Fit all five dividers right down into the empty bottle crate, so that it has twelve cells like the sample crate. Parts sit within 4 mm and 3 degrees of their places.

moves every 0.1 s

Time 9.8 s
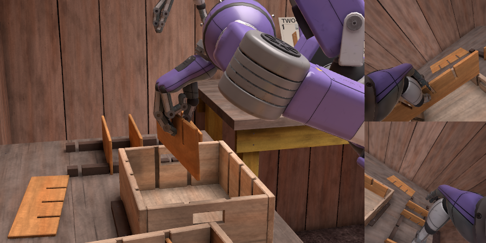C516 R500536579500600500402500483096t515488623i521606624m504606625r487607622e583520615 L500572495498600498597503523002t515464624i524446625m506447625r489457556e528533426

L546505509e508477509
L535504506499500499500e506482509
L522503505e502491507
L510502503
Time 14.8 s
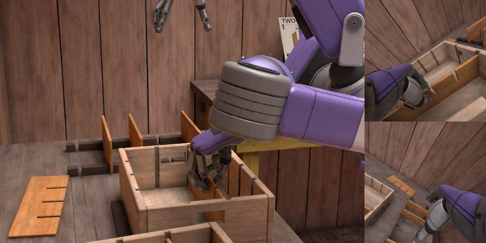C516 R500536579500600500402500483096t515488623i521606624m504606625r487607622e583520615 L512599497493600504598506519009t514467625i522442625m506443625r489457556e524541427

L500454500t500512500i501487500m500486500r501503506e512473494
L500447500t500516500i501483500m500483500r501502507e515469494
L500447500t500518500i501482500m500482500r500501505e515472495
L500464500t501516500i501484500m501484500r500500504
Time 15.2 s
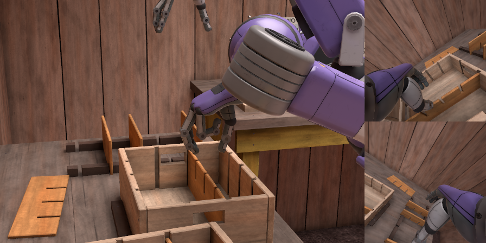C516 R500536579500600500402500483096t515488623i521606624m504606625r487607622e583520615 L512579497493600504598506519043t514483625i523424626m506425625r490460563e529530425

L500484500t501510500
Li500495500
Lr500500501
hold
hold
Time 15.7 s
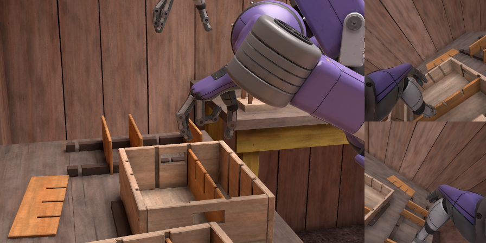C516 R500536579500600500402500483096t515488623i521606624m504606625r487607622e583520615 L512575497493600504598506519063t515493625i524415626m507414625r490460566e531528425

hold
B499498502
B499495504
B498490508
B498486511
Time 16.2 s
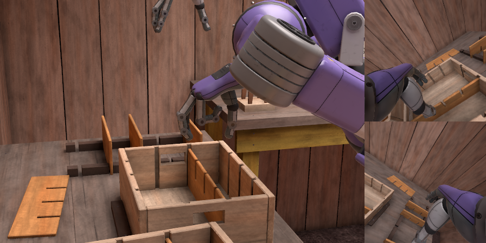C516 R499535580500600500402500482096t515488623i521606624m504606625r487607622e582520616 L513575497493600504598506520063t515493625i524415626m507414625r490460566e531528426

B498482514
B497478516
B497474519
B496471521
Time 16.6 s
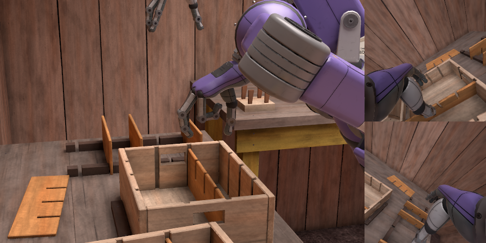C516 R495536584500600500403500476096t515488623i521606624m504606625r487607622e576520624 L513575503493600504596506526063t515493625i524415626m507414625r490460566e535528431

B496469524
B496466526
B496465527
B495462529
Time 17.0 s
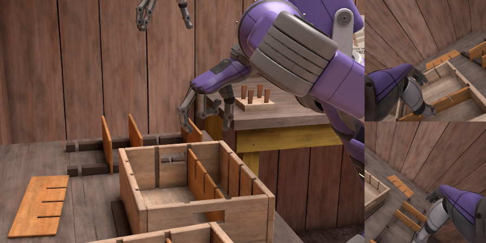C516 R488536590500600500405500469096t515488623i521606624m504606625r487607622e567520635 L512575510493600503594506533063t515493625i524415626m507414625r490460566e540528440

B495461530
B495461530
B495460530
B495459531
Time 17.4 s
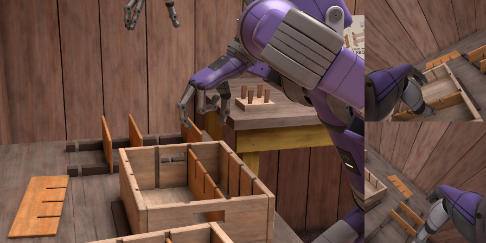C516 R480536595500600500408500461096t515488623i521606624m504606625r487607622e555520648 L511575518492600502591506541063t515493625i524415626m507414625r490460566e545528451

B495460530
B496462529
B496463529
B496465527
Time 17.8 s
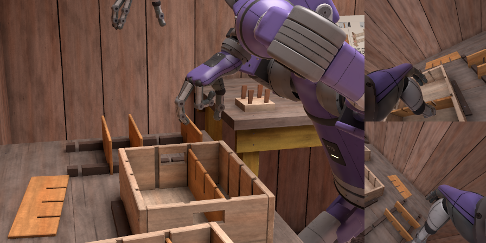C516 R472536600500600500412500453096t515488623i521606624m504606625r487607622e541520659 L509575526492600502587506549063t515493625i524415626m507414625r490460566e548528462

B495467525
B496470523
B496473521
B497476518
